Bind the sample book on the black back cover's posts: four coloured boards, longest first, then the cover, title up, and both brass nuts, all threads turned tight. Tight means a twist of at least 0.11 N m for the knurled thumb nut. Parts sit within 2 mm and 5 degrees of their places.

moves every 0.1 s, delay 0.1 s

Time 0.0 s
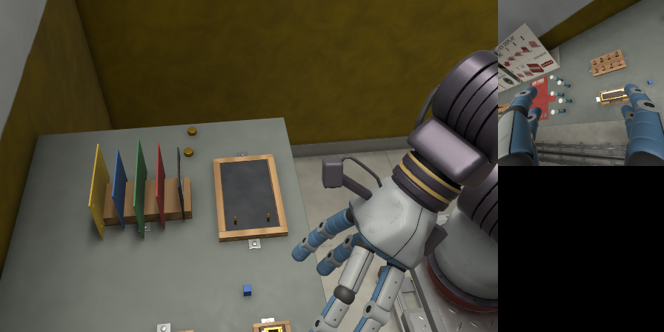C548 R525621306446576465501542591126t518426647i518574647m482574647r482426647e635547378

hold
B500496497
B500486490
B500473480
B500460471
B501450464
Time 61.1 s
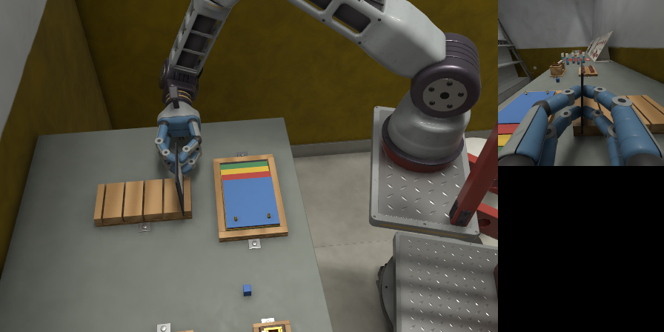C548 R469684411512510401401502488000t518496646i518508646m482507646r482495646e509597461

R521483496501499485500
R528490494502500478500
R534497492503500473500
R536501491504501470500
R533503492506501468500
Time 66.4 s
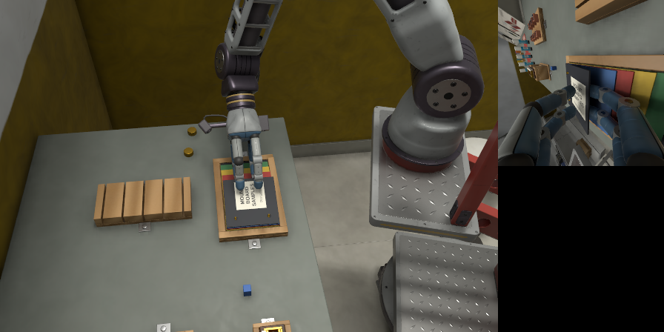C548 R504691404511563423492578563015t518485646i518516646m482515646r482485647e534564447

R500502510i500510502
R499502510i500508502
R499501509
R499502507
R500502505i500506502
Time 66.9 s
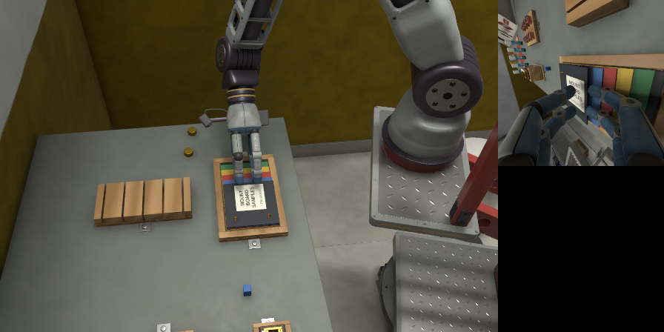C548 R504691408510566426492575566018t518485646i518519647m482515646r482485647e536563449

R500501503
hold
Ri500506502
hold
Rt500498500i500508502m500502500r500498500
R500499504t500497500i500509501m500503500
R499495508501500500500
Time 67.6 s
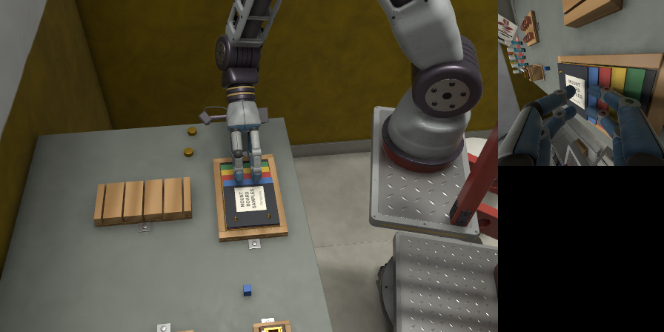C548 R504691410510566426492575566018t518485646i518519647m482516646r482484647e536563449

R496491515501498502500r500498500
R493488520502494504500t500498500i500501499m500502500r500497499
R489487525504488508500t500495500i500500499m500505500r500494500
R486488527506482512500t500494500i500499499m500506500r500494500
R481491526507476516500t500496500i500499499
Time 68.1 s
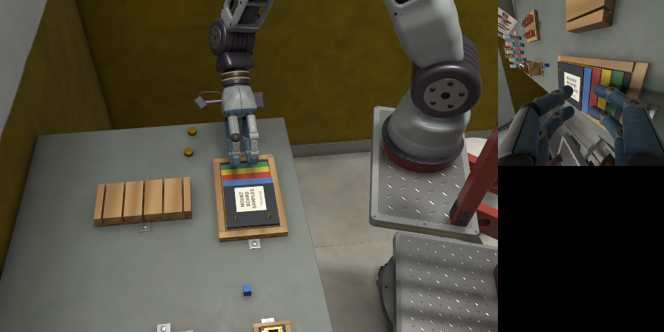C548 R501686418512569429481572567030t518480647i518526647m482520646r482480646e539561452

R479494523508470519500i500498499m500502500
R478497522509467521500
R478499521510465521500i500499500
R479499521510464520500
R479499520509464519500
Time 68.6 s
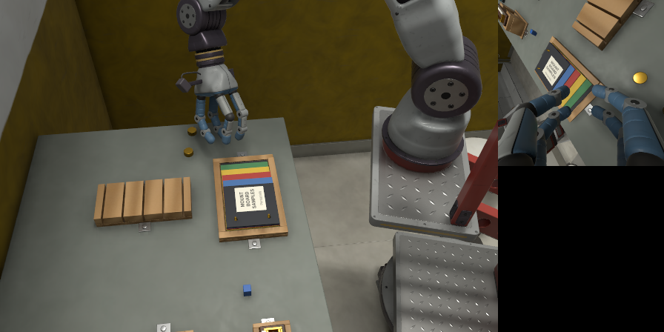C548 R490684432519584449426547549032t518476647i518524646m482524646r482476647e540561451

R479499520509464518500
R479500520509463517500
R480500520510462516500
R480502520510462515500
R481504520510463514500
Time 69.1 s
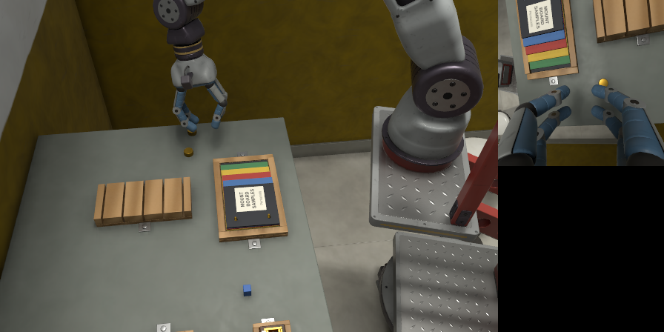C548 R478684443515596476401513491032t518476647i518524646m482524646r482476647e539561447

R482507519510465512500
R484509516510470510500
R487510513508476508500
R491508510505484505500
R494506507503491503500
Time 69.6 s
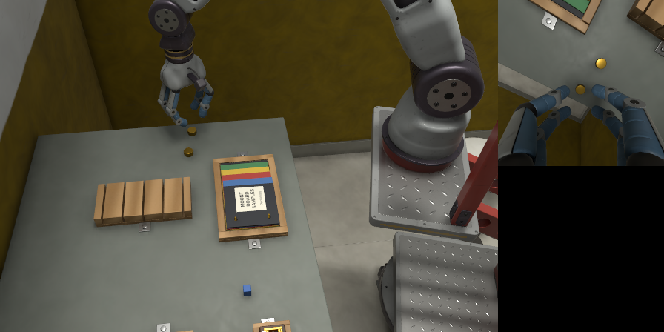C548 R468688453503600497423500437032t518476647i518524646m482524646r482476647e537562446

R497504504
hold
R500500500500500500500
hold
R500501500
R500504500
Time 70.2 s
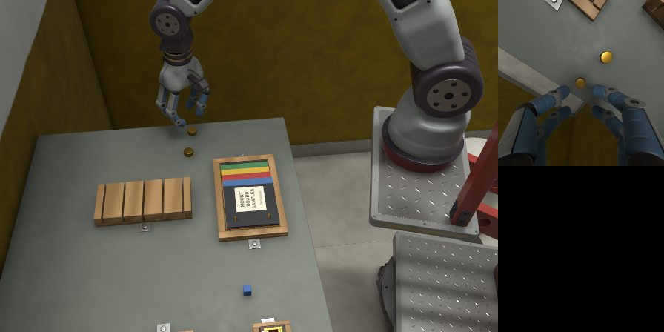C548 R467690455500600500428500431032t518476647i518524646m482524646r482476647e536563446

R500507500
R499512501
R499516501
R499517501
R500515501
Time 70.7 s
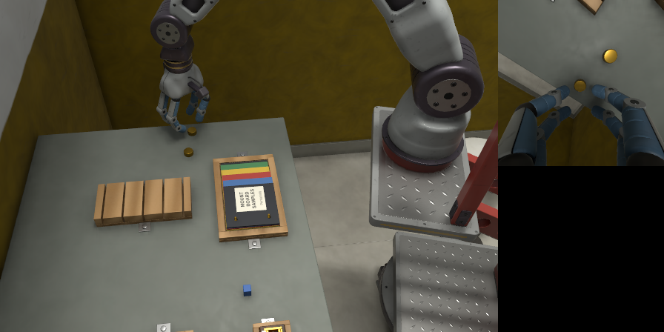C548 R466696455500600500428500431032t518476647i518524646m482524646r482476647e533565447

R499512501501499501500
R500509500
R500506499500500500500
R500504500
hold
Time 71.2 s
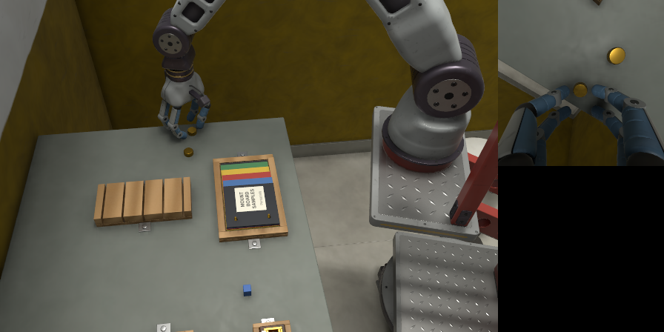C548 R466700455500600500429500430032t518476646i518524646m482524646r482476647e530568447

hold
R500502500t500503500i500497500m500497500r500504499
R500500500t500506500i500494500m500494500r500508499
Rt500510500i500490500m500490500r500511500
Rt500503500i500498500m500498500r500501500
Rt500509497i500487496m500487496r500513496
Rt500516493i500476489m500477489r500523489
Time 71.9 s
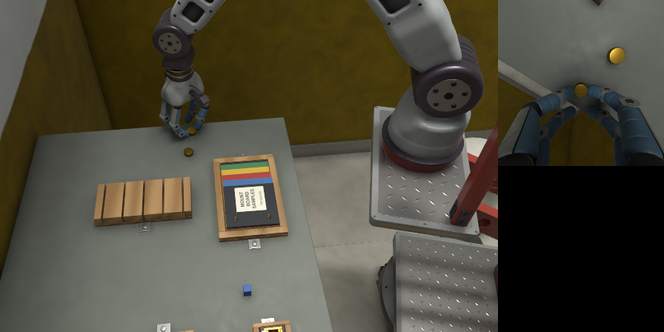C548 R466700455500600500428500430019t518483647i518518647m482517646r482484647e530568447

Rt500521489i500469484m500471484r500529484
Rt500520490i500471485m500480489r500520489
Rt500522490i500470485m500481490r500519490
R500497500
R500493500
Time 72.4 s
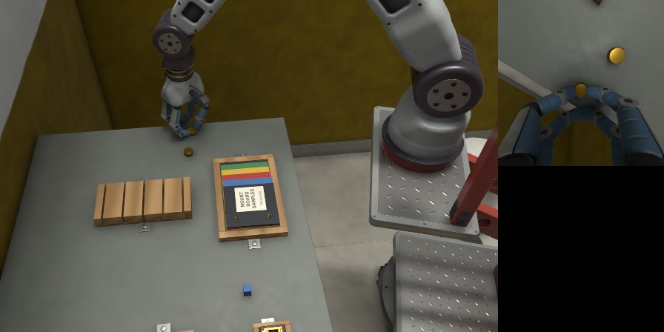C548 R466700455500600500428500430014t518485645i518515645m482506642r482495642e530568447

R501487498500497500500t500521490i500469484r500519489
R503483494500494500500
R506480486500487500500
R509480479500479500500
R512481471500470500500
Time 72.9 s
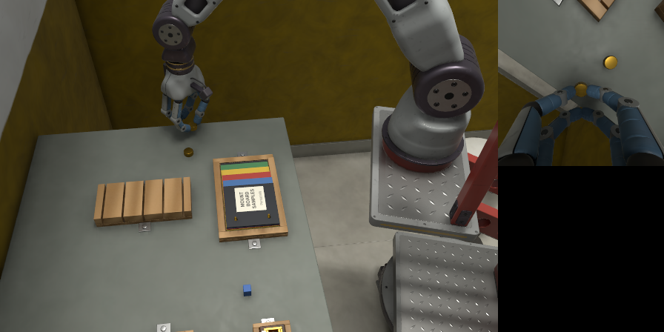C548 R467693453500600500436500423014t518485646i518516646m482506642r482495642e535564445

R515483465500464499500
R517485461500461499500
R517488460500460500500
R518492459500459500500
R518496458500459500500
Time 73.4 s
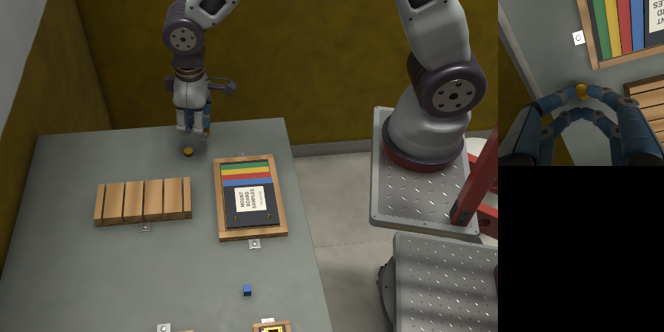C548 R476684434500600500496500400014t518485646i518516646m482506642r482495642e545556436

R517498458500459500500
R518500457500459499500
R518501457499459499500
R518502458499459500500
R518501458500459500500
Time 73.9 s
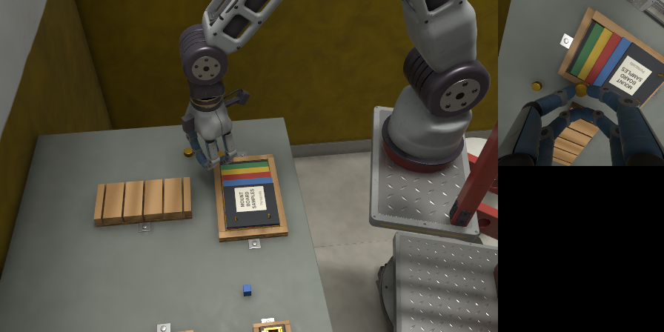C548 R486683412500600500567500425014t518485646i518516646m482506642r482495642e551554427

R519501457500459500500
R518501457499459500500
R517501459499460500500
R516501463500465499500
R514501469500471499500
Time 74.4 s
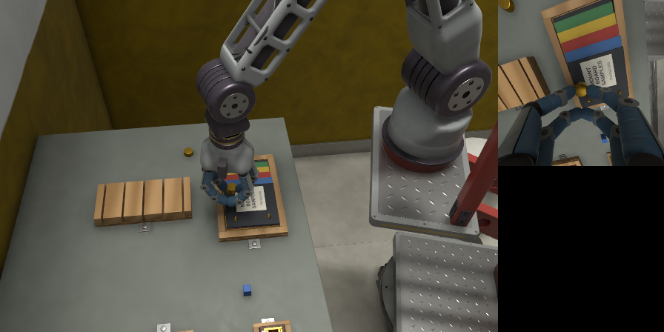C548 R496684389500600500600500492014t518485646i518516646m482506642r482495642e556553417

R509501478499478500500
R506500486499486500500
R503500493500494500500
R501500498500498500500
hold
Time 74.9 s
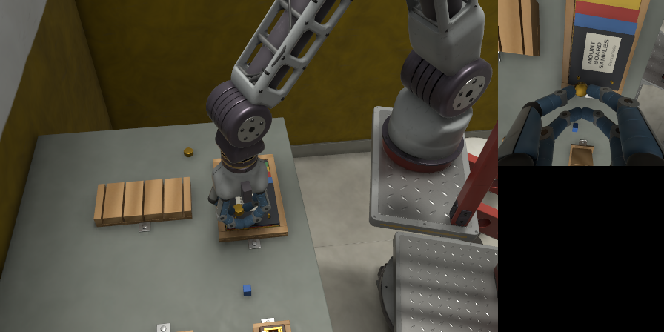C548 R501684378500600500596500527014t518485646i518516646m482506642r482495642e557553412

hold
R499502501
R498505502
R498508503
R497510503
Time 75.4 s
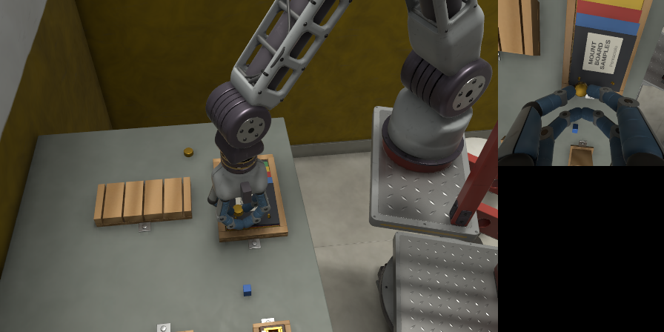C548 R500685379500600500596500528014t518485646i518516646m482506642r482495642e556554412

R497511503499501500500
R497511503
R499509502
R500507500
R500505500
